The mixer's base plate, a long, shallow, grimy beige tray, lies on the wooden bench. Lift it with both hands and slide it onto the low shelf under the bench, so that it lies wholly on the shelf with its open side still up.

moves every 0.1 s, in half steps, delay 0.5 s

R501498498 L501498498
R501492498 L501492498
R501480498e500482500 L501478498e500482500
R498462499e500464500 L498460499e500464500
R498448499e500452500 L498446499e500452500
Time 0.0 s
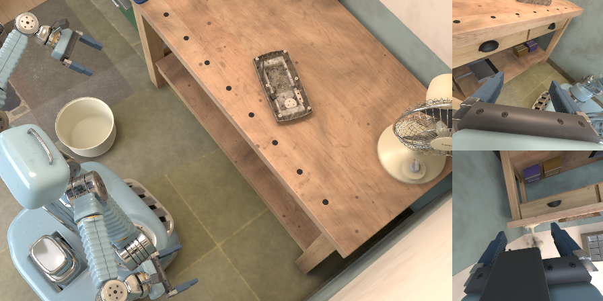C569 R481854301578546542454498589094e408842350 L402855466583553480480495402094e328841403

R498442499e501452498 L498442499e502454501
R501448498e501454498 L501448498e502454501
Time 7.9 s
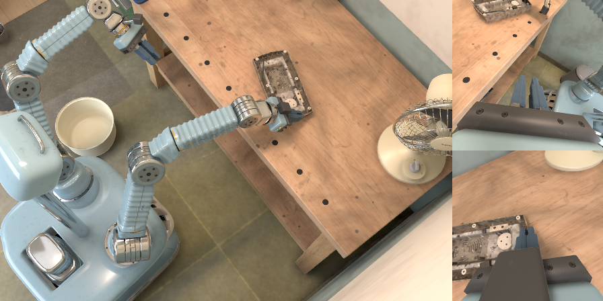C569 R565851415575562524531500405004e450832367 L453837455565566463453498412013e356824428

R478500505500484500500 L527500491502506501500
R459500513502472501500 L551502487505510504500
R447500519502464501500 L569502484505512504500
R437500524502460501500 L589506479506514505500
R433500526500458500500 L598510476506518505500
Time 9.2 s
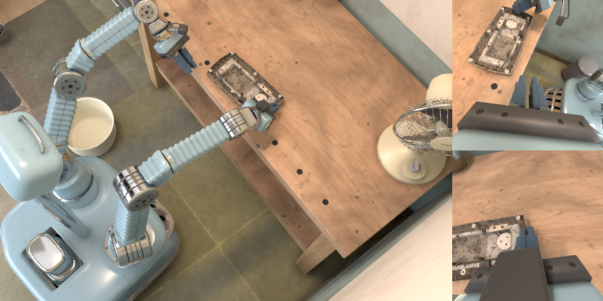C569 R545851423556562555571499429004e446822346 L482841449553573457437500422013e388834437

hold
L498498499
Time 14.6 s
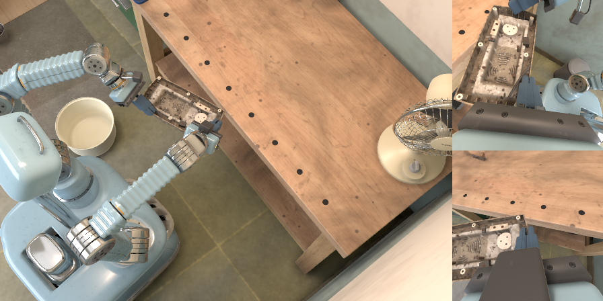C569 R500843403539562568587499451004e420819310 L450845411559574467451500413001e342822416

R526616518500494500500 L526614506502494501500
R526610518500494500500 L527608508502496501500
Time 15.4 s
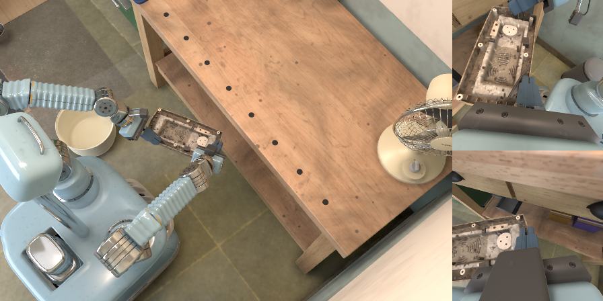C569 R503889405530562573593499462004e439821303 L452890407563573474462500407001e338823414

R503516502 L504516501
R502514501 L503514500502500501500
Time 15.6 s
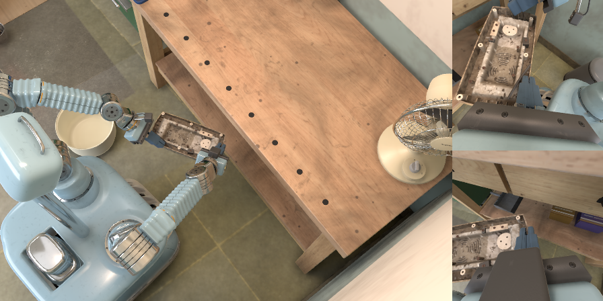C569 R506898407529562573593500464004e451822305 L454899408563573475463500407001e345822417

R502512501 L502512501
R500512503 L502512501
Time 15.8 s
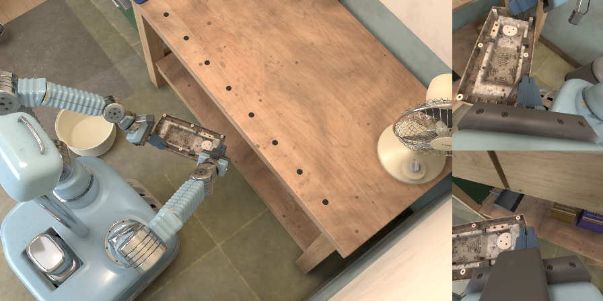C569 R506901407528562573593500464004e454823306 L455902408563573475464500407001e347822418

R500514503 L502514501
R500514503500498500500 L502514501
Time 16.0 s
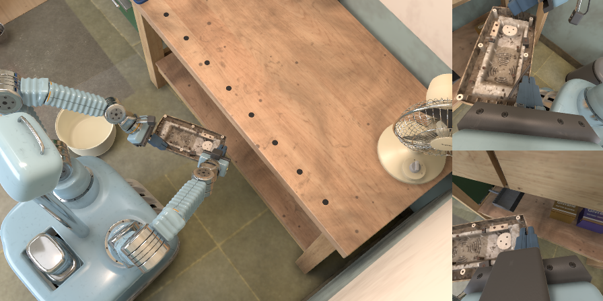C569 R506903408528562573593500464004e455823306 L455903409563573475464500407001e348822419

R500516503 L502516501
R502518504 L502518501
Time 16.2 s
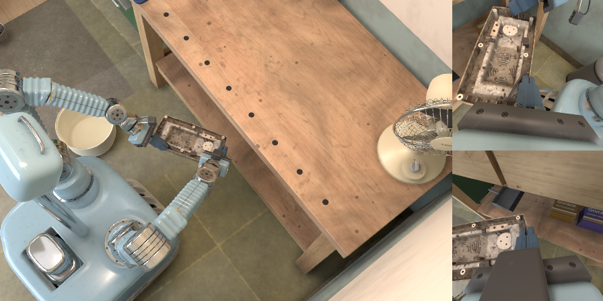C569 R507904408528563573593500464004e456823307 L456905409564573476464500407001e349822419

R502520504 L502522501
R502524504 L503526502502500501500
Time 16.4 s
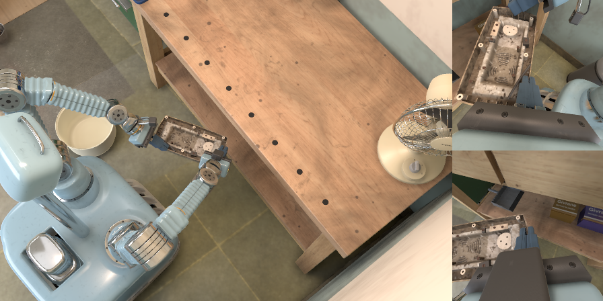C569 R507905408528563573593500464004e457823308 L456906409564573476464500407001e350822420

R505532507 L506532502
R507538508500498500500 L507540503
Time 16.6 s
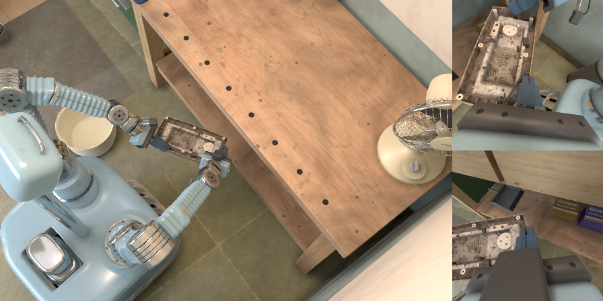C569 R508907408527563573594500465004e458823309 L456908409564573476464500407001e351822420

R507542508 L509544505500500500500
R507544508 L508546506
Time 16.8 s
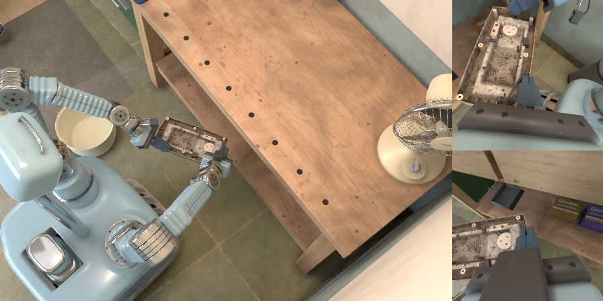C569 R508909409527563573594500465004e460824310 L457910409564573476465500406001e353822421

R507544508e526508551 L508546506
R508544509e522508556 L508546506502502501500
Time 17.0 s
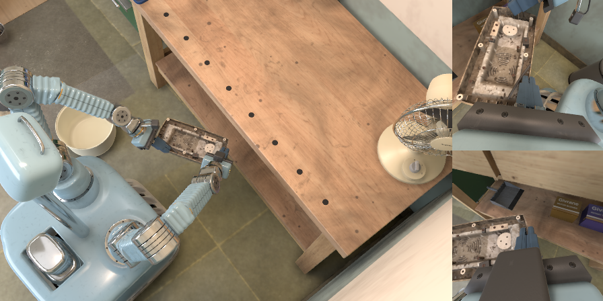C569 R509913409527562573594500465004e463824313 L458914410564573476465500406001e356822423

R507544511e521512560 L507548508
R510558513e528520577 L510562510
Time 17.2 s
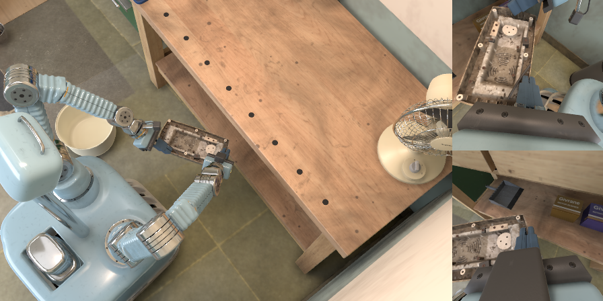C569 R510916410527562573594500466004e464825315 L458917410564573476465500406001e358823425

R515578520e532532607 L516580515
R523596526e534548637 L522598523e547632627
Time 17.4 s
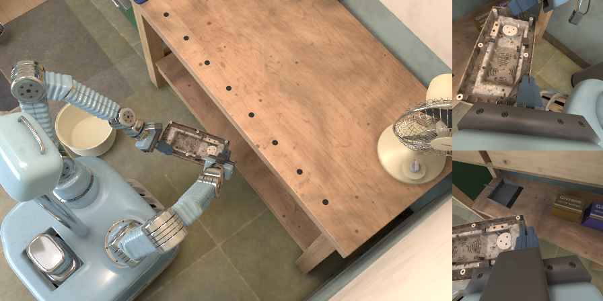C569 R510921411527563573594500466004e467825318 L459922411564573476466500406001e362825429

R528604532e527568652 L529606528e548638607
R532604536e519582656 L532606536e544626579
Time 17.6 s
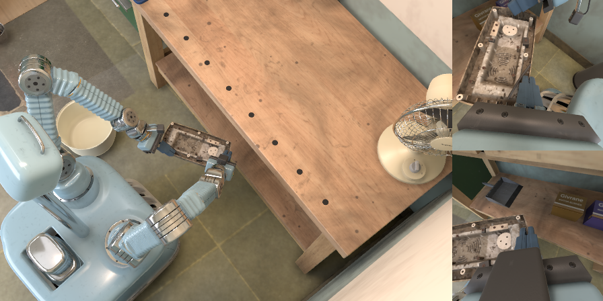C569 R511926412527563573594500466004e469826324 L460927412564574477466500406001e365828436

R536602542500502500500e507596651 L536604544500504500500e543606552
R541594548501504498500e496604640 L542596554500506500500e541586532
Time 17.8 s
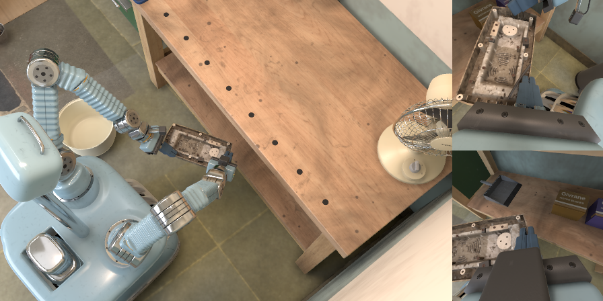C569 R513935414527563573594500466004e473829337 L462936414564574477466500406001e370840453

R546590555501506498500e489610622 L548590562500508500500e545568518
R551580558502506501500e500604590 L552582567503508500500e552548503
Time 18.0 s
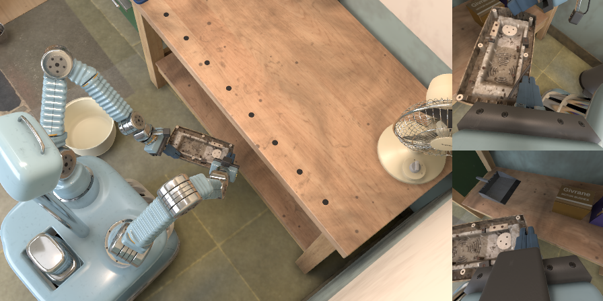C569 R515943416526563573594500466004e475832344 L464944416563574477466500406001e372847460

R554572564502508501500e512594558 L555574572503508500500
R557566566502508501500e524590537 L560566576502508501500
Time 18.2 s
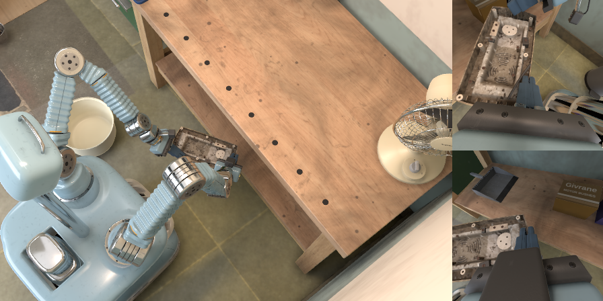C569 R519954420526563573594500466004e477840359 L468955420563574476465500406001e377861469

R558560565500508500500e526584526 L561560577502510501500
R558550562500508500500e525576517 L561552577502510501500
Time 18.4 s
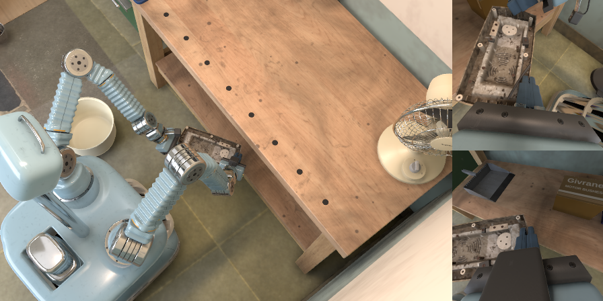C569 R524964425528562573594499465004e477850374 L472965426563573475464499407001e380871473

R555542559502508501500 L558544572502508501500
R549534554502508501500 L552534562503508502500
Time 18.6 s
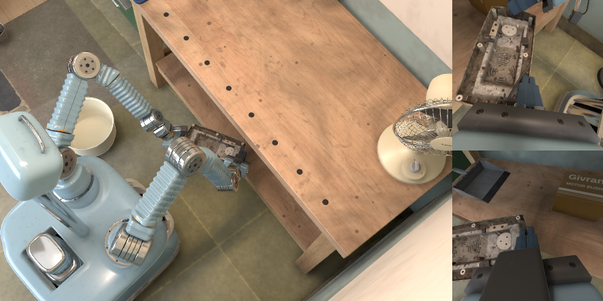C569 R529972431530562572593499463004e476860384 L478973433563573474461500408001e385876474

R544528548 L549528554
R540524542502504501500 L542524547503506502500
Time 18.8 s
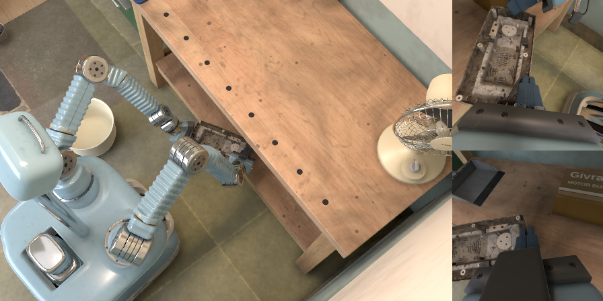C569 R535979437532562572592499460004e478869388 L484980441562573472459499409001e391880472

R537520537500504503500 L542522541
R535516530 L537518534502504501500
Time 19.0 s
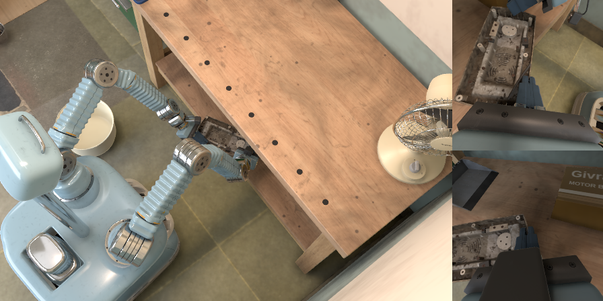C569 R541984443534562570590499457004e480877390 L490986448562573469456499410001e399882470

R532514528502502501500 L534516527502504501500
R528510525 L532510523
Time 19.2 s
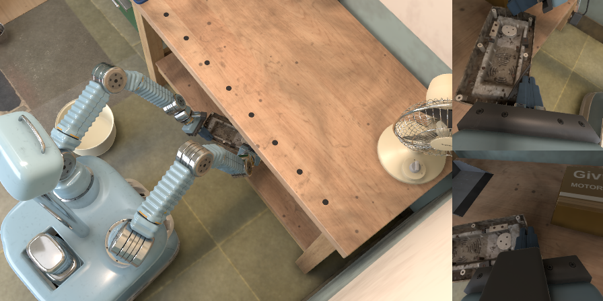C569 R545989449536562570589499455004e482884391 L495990455561573468454499411001e405885467

R530502524 L532502521
R531498522 L534498522
